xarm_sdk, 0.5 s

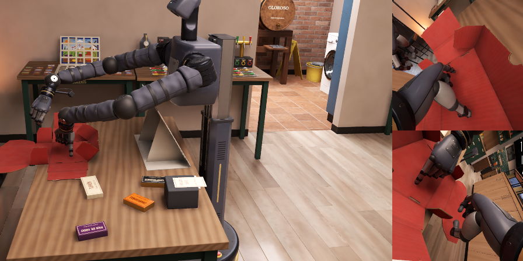R 686 -221 90, 34 -2 -94, 21 98 5, 12, tips 18 28 106, 18 67 107, 6 43 74, -10 40 66, -21 39 60. L 568 -84 12, 1 0 -100, -7 100 0, 75, tips 15 15 121, 15 -107 123, 6 -44 74, -10 -41 66, -21 -39 60. Base. Camera 678 1772 790, -34 -87 -35, -94 34 5
right.set_servo_cartesian([686.0, -221.5, 89.6, 176.8, 19.8, 166.6])
right.set_gripper_position(108)
right.move_thumb(17.7, 27.9, 106.0)
right.move_index(17.5, 66.8, 107.5)
right.move_middle(6.4, 43.4, 73.9)
right.move_ring(-9.7, 40.1, 65.7)
right.move_little(-21.4, 39.3, 59.6)
left.set_servo_cartesian([567.8, -83.9, 11.7, -179.9, 0.6, -176.3])
left.set_gripper_position(668)
left.move_thumb(15.0, 15.1, 121.5)
left.move_index(15.2, -107.1, 122.9)
left.move_middle(6.1, -43.6, 73.9)
left.move_ring(-9.8, -40.6, 66.2)
left.move_little(-21.2, -39.4, 59.9)
base.move(0.0, 0.0, 0.0)

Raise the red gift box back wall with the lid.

right.set_servo_cartesian([689.2, -221.0, 72.7, 176.8, 19.8, 166.6])
right.set_gripper_position(44)
right.move_thumb(17.7, 32.9, 106.0)
right.move_index(17.5, 61.8, 107.5)
right.move_middle(6.4, 43.5, 73.9)
right.move_little(-21.5, 39.4, 59.4)
left.set_servo_cartesian([566.4, -80.0, -7.2, -181.7, 0.2, -176.3])
left.set_gripper_position(537)
left.move_thumb(14.9, 7.0, 123.3)
left.move_index(16.2, -91.6, 126.8)
left.move_middle(6.1, -43.7, 74.0)
left.move_little(-20.9, -39.4, 60.0)
base.move(-0.1, 0.0, 0.0)
